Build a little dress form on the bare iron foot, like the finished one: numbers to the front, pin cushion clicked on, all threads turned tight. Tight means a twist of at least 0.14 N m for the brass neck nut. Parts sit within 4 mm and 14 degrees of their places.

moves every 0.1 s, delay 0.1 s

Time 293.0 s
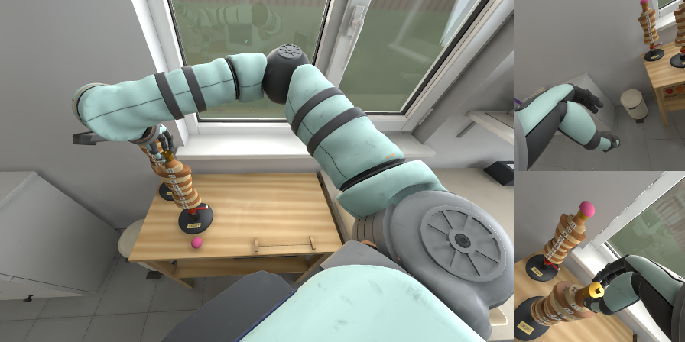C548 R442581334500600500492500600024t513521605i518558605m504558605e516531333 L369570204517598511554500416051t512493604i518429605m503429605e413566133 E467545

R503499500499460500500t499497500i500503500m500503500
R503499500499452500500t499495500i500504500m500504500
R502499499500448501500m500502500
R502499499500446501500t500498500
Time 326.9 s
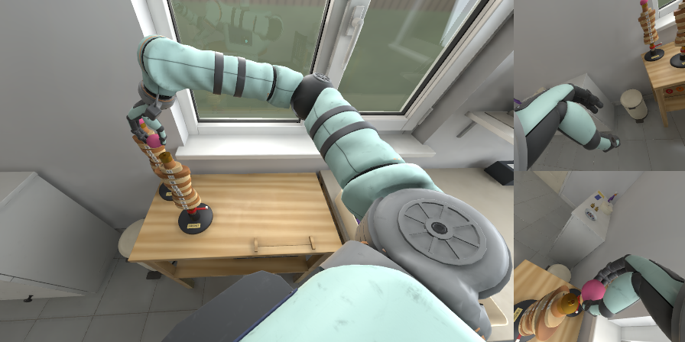C548 R437571337500600500402500521033t513517604i517562605m504562605e532542340 L368570204517598511554500416051t512493604i518429605m503429605e413566132 E467545

R502499499
R506499497499500501500
R509500493499500502500
R510501491
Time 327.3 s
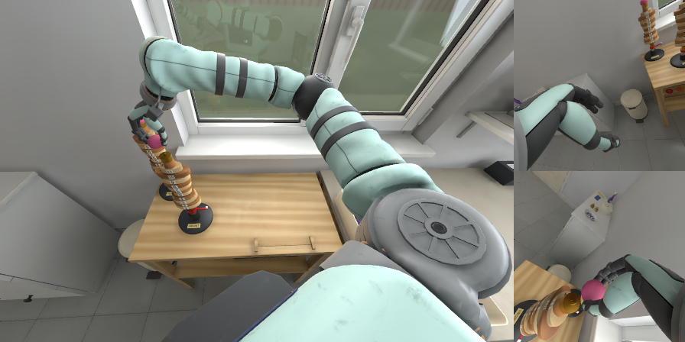C548 R439572336499600500402499521033t513517604i517562605m504562605e534543341 L369570204517598511554500416051t512493604i518429605m503429605e413566132 E467545

R510501492499500501500
R508502493499500501500
R505502496
R503503498
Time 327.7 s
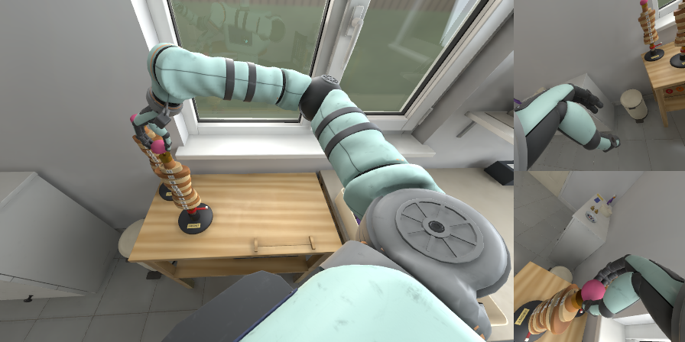C548 R441573333498600499402498521033t513517604i517562605m504562605e536543341 L368570204517598511554500416051t512493604i518429605m503429605e413566132 E467545

R502505499
R502505500
R502503500500500501500
R502502499
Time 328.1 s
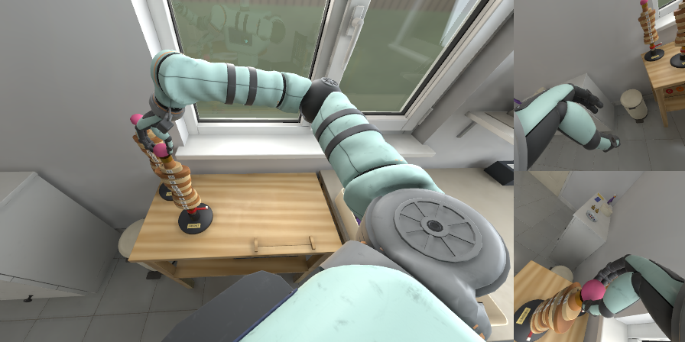C548 R441575333498600499402498521033t513517604i517562605m504562605e537545342 L369570204517598511554500416051t512493604i518429605m503429605e413566132 E467545

R501502499
R501501500
hold
hold
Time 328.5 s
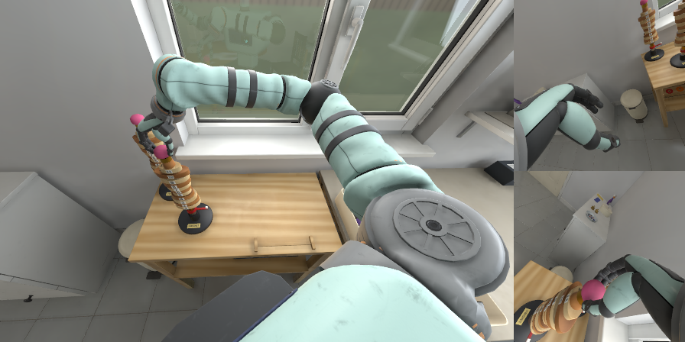C548 R441576333497600499402498521033t513517604i517562605m504562605e537546342 L368570204517598511554500416051t512493604i518429605m503429605e413566132 E467545

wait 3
R502499499
hold
hold
R501499500
R500499501
hold
R501500500
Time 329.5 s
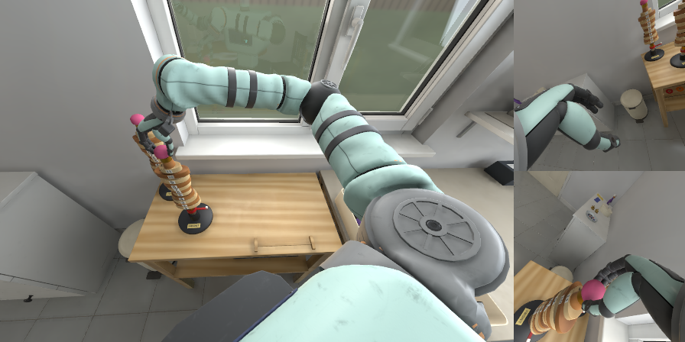C548 R441577333497600499402498521033t513517604i517562605m504562605e537546342 L368570204517598511554500416051t512493604i518429605m503429605e413566132 E467545

R502500499
Rt501512498i500492499m500496499
Rt500504500i500497500m500499500
Rt500499500i500501500m500501500
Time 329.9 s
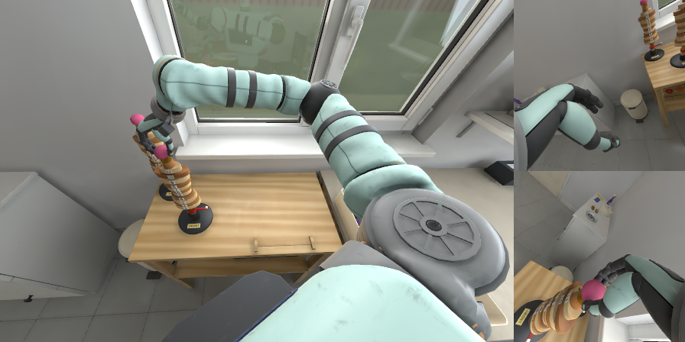C548 R441577333497600499402498521033t513516605i518562605m504563605e537546342 L368570204517598511554500416051t512493604i518429605m503429605e413566133 E467545

Rt500499500i500501500m500501500
Rt500499500i500502500m500502500
Rt500498500i500502500m500503500
Rt500494500i500506500m500506500
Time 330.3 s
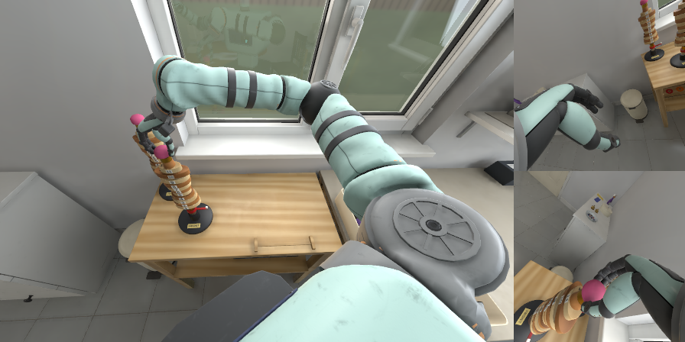C548 R441577333497600499402498521037t513514605i518564606m503564606e537546342 L368570204517598511554500416051t512493604i518429605m503429605e413566132 E467545

hold
hold
Rt500499500
hold
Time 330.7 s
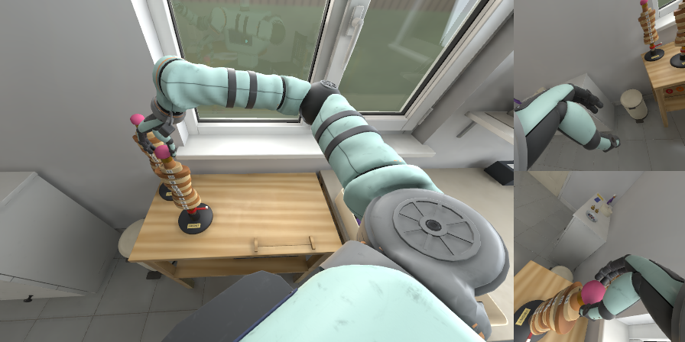C548 R441577333497600499402498521048t513509605i518570606m503570606e537546342 L369570204517598511554500416051t512493604i518429605m503429605e413566132 E467545

hold
R502498500
R502495500500500499500
R501492500500500498500t500503500i500498500m500497500
R501489499500500498500i500499500m500499500
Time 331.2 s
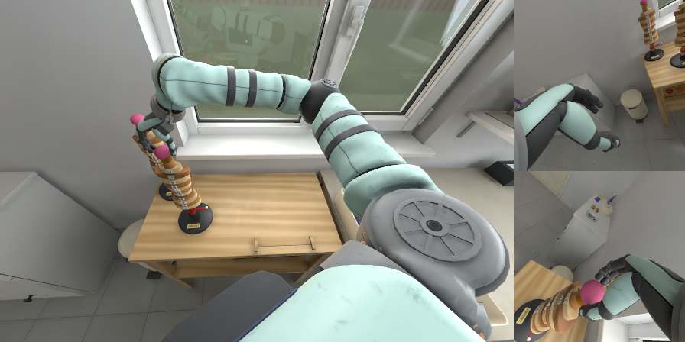C548 R441576333498600499402499521048t513509605i518570606m503570606e537546342 L369570204517598511554500416051t512493604i518429605m503429605e413566132 E467545

R502487499501500499500t500508499i500496499m500497499
R502489500t500504500i500496500m500495500
R501491500501500500500t500508500i500491500m500490500
R502494500t500510500i500488500m500488500
